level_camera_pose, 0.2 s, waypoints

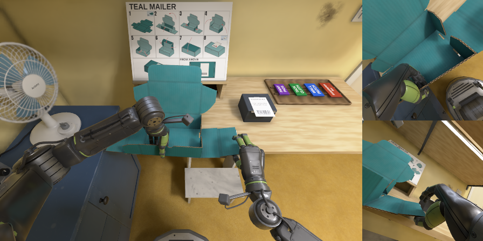R 197 505 317, -6 58 81, 7 -81 58, 45, tips 15 17 124, 24 77 125, 7 77 125, -10 40 66, -21 39 59. L -66 532 308, -2 89 -45, -6 -45 -89, 6, tips 15 -35 124, 21 -55 124, 5 -57 122, -13 -56 121, -28 -58 109. Base. Head 0 49. Camera 1410, 0 75 66, 100 0 0
R549626329494558581507419558045t500500500i500500500m500500500r500500500l500500500 L483633327498589455494455411006t500500500i500500500m500500500r500500500l500500500 B500500500 E500500

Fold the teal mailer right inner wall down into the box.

R547617329482557580512420559045i500499500m500501500r500500499l499500500 L483635326497588453494453412008t500499500i500499500m500495502r500499500
